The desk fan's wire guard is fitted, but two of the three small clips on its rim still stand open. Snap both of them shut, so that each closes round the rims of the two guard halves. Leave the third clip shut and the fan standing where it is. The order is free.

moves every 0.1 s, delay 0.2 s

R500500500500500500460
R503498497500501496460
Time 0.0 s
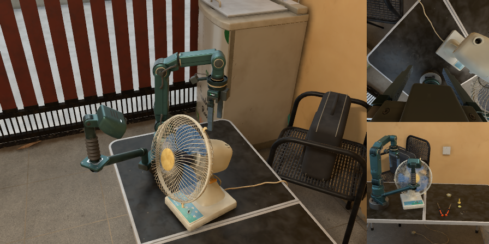C533 R531677519500600500456500410080

R507495492500502490460
R514490484499504482460
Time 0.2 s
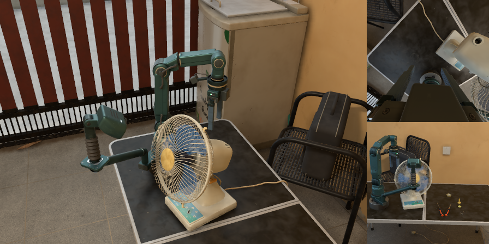C533 R531676519500600500456500410056

R520485476498506474500
R525481469496507467500
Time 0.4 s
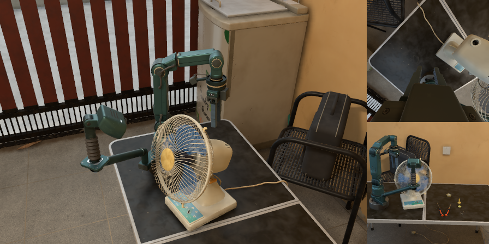C533 R533676517507600500455503411017

R527478464494509464500
R528476460492510462500
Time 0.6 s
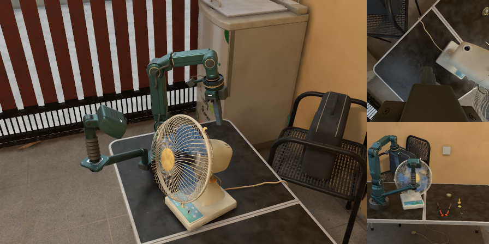C533 R536673513523597498453509412000

R528474458491511462500
R525473456490512463500
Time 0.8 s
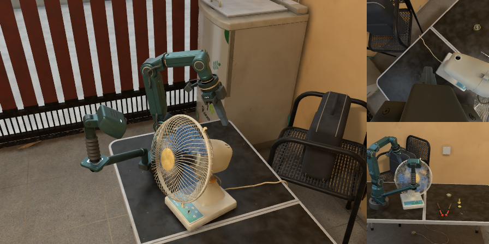C533 R541669507543590493451516414000

R523472455489514464500
R519471454489516464500
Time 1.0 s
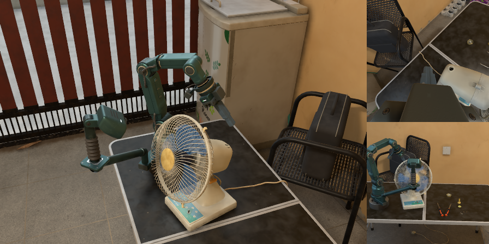C533 R546665499562577485450523416000

R515470453488518465500
R509469452488521466500
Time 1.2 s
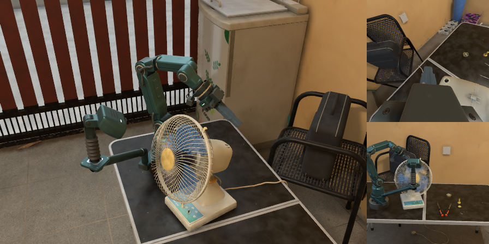C533 R549660492575561474449528419000

R503469453489523468500
R497474460491522474500
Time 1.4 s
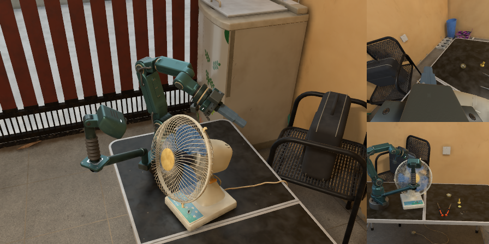C533 R552655484582543462447534422000

R494481470494518482500
R494487480496514489500
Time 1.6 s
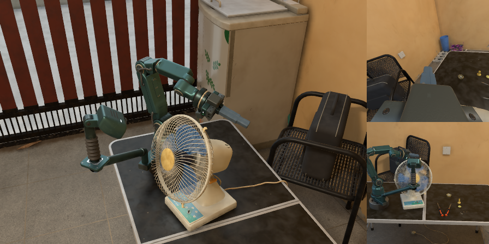C533 R552650476582524449443539427000

R495490484497512492500
R495490486498512493500
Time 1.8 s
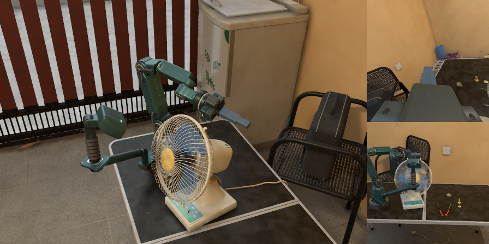C533 R551647471579514440440542432000

R495491487499512494500
R491488484499515492500
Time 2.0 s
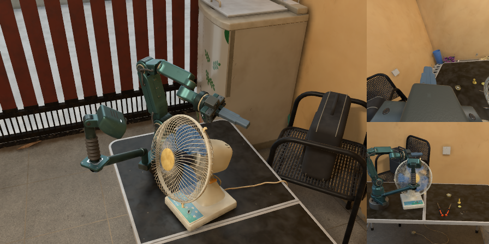C533 R550645468575509434438544435000

R484483477499523490500
R475480473500531488500
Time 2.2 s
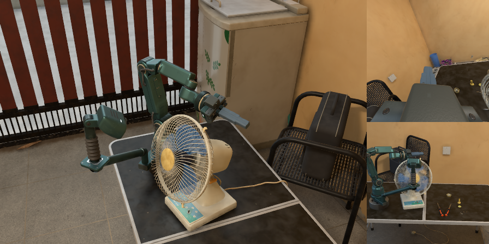C533 R549644466570506429435546440000

R467481473503537489500
R462484477505539490500
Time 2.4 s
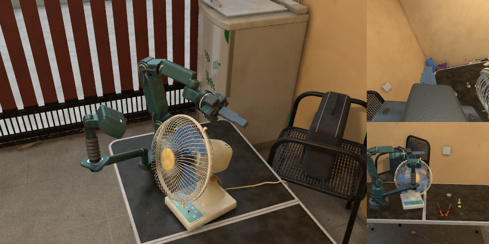C533 R546640462560501420430550448000

R459486483507539492500
R457489488508539493500
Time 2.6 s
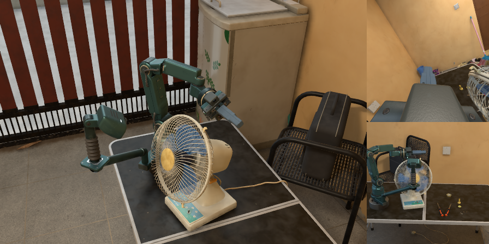C533 R541637457541499409424556466000

R456493494509539494500
R456498499510538495500
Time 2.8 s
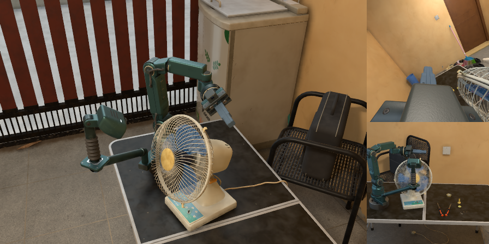C533 R534635455519502402421560486000

R460502503509536495500
R466505506508530496500
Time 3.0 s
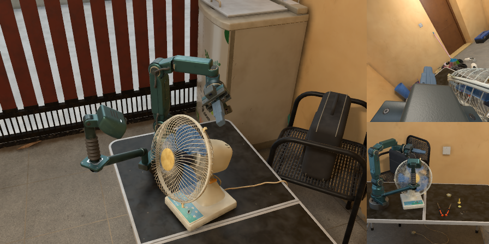C533 R526633454496507400423563508000

R475506506506523497500
R483505505504515498500
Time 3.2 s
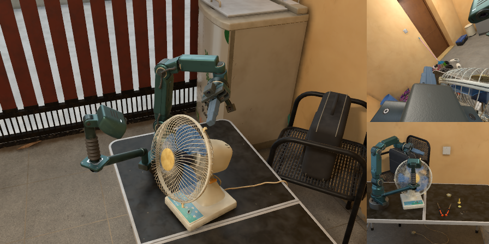C533 R519634454476513404429565527000

R491503502502508499500
hold
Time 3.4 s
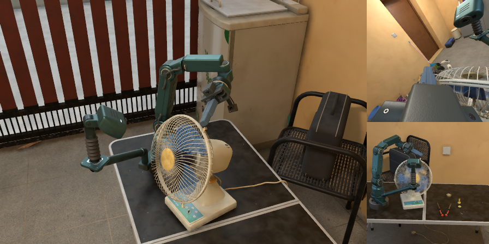C533 R515635456464517408434565538000

hold
hold
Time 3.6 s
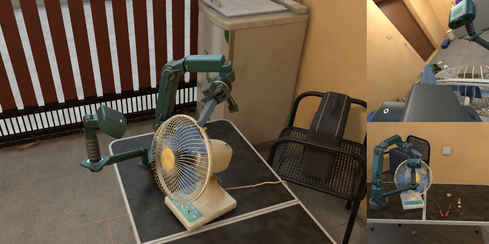C533 R514636456460518410436565542000

R502504503
R505507505
R507509507
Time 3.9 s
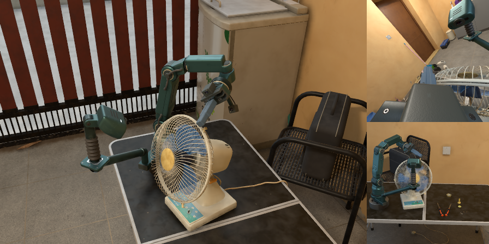C533 R514636456460518410436564542000

R508508507
R508507507
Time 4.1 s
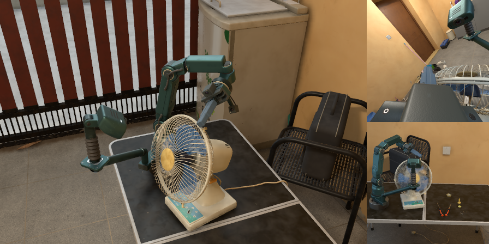C533 R514637457459518410436565542000

R508506506
R507506505
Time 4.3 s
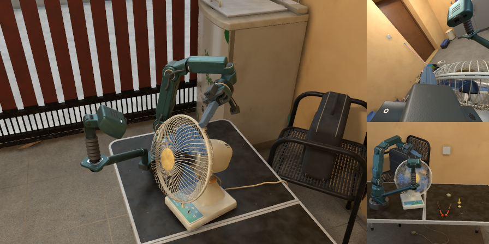C533 R516638458460518410436565542000

R505506504
R504505503501500500500
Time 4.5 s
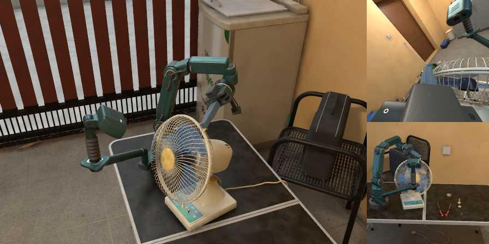C533 R517639459459518410436565542000

R502504502
hold
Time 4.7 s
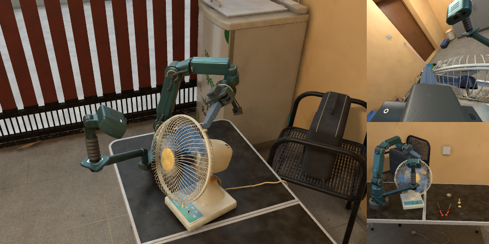C533 R518640460459518410436564542000

R500502501
hold
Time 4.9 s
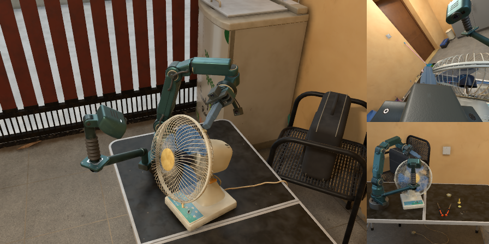C533 R518641460459518411436564542000

hold
R509499500
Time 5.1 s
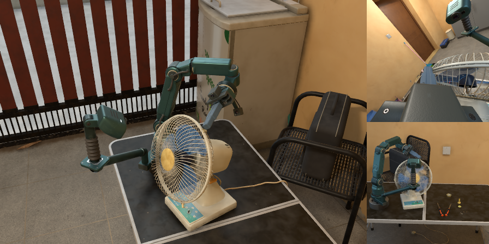C533 R518641460459518410436564542000

R519499498501500499500
R529509494502499498500
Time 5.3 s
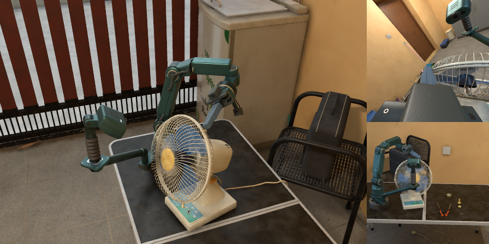C533 R518641460459518410436564542000

R533522489503499496500
R535538483504500495500
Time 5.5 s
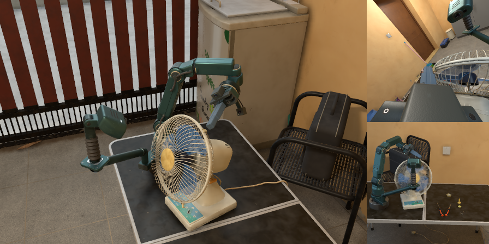C533 R522641460459519411436564543000

R534550477506501495524
R524561471507505495500
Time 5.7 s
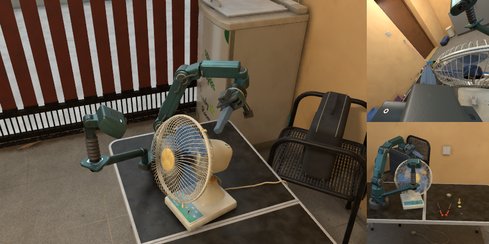C533 R528645458460522411438565543000

R511566467509508496500
R497569465510512497500
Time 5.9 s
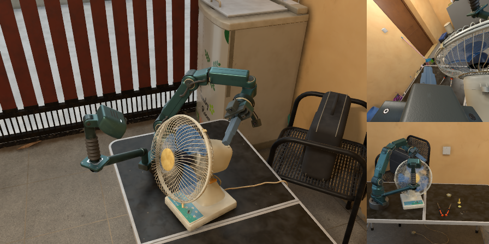C533 R534654454460526412440565546012

R486568465511513499500
R476567469511514501500
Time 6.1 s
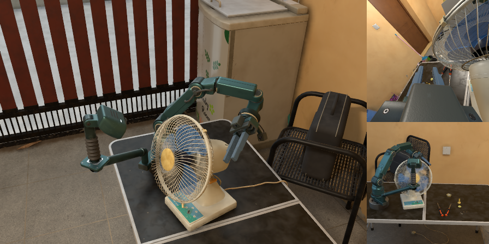C533 R535665448455531416445564553024

R468565474511514502500
R460562482511515504500
